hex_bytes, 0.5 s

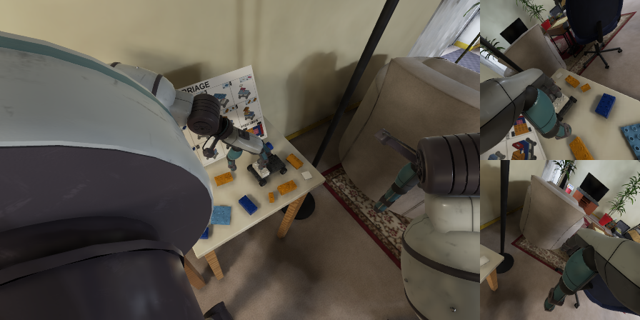R 380 454 245, 0 100 0, 85 0 52, 119, tips 21 -14 152, 30 130 154, 6 130 155. L 25 604 428, 0 100 1, -99 0 -14, 73, tips 22 -11 153, 30 -104 155, 6 -105 154. Base. Head 58 53. Camera 1454, 0 80 60, 100 0 0

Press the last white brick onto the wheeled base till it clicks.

800800800800800800000800800800800800800800800800899A2281D7EE7FDC77616800800800800800800800800800800800800800800
